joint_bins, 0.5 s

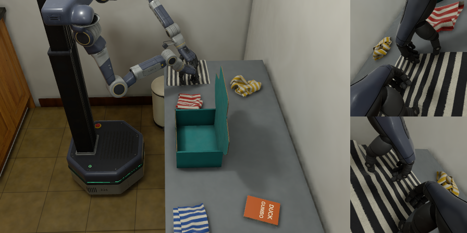R joints 12 24 -39 82 15 -61 -1, 541 -41 816, 3 1 -100, 89 46 3, 42, tips 14 18 125, 21 75 126, 4 75 126, -13 76 122, -28 77 109. L joints 32 75 -117 78 61 -24 25, 544 67 815, 2 -1 -100, -75 66 -2, 46, tips 14 -14 124, 21 -75 125, 4 -76 125, -13 -75 122, -28 -78 109. Torso joints 611. Base. Camera 448 -1612 2044, 1 72 -69, 100 -2 0

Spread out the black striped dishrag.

140 124 131 132 135 126 112 115 129 129 128 128 128 128 128 128 128 128 128 128 128 128 128 116 124 134 124 118 121 141 118 128 125 129 128 128 128 128 128 128 128 128 128 128 128 128 127 128 128 128
